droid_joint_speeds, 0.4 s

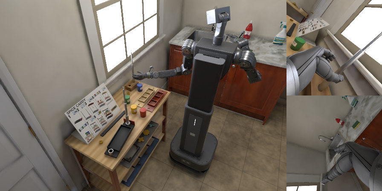R joints 32 22 -28 137 25 -69 134, 486 -10 492, 34 93 9, 87 -28 -41, 81, tips 13 -10 103, 18 89 104, 3 90 105, -11 90 102, -24 88 86. L joints 25 2 122 94 124 -6 -60, -21 684 167, 15 99 -7, 99 -15 -2, 56, tips 12 -5 105, 18 -73 106, 3 -74 105, -10 -74 102, -23 -75 91. Torso joints 833. Base. Camera -1317 -236 1217, 64 42 -64, 52 -85 -4

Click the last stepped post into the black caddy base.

[0.00, 0.00, 0.00, 0.00, 0.00, 0.00, 0.00, 0.00, 0.000, 0.000, 0.000, 0.000, 0.000, 0.000, 0.000, 0.000, 0.000, 0.000, 0.000, 0.000, 0.000, 0.000, 0.000, 0.08, 0.43, 0.23, -0.60, 0.22, -0.36, -0.58, 0.31, 0.000, 0.000, 0.000, 0.000, 0.000, 0.000, 0.000, 0.000, 0.000, 0.000, 0.000, 0.000, 0.000, 0.000, 0.000, -0.001, 0.000, 0.000, 0.000]
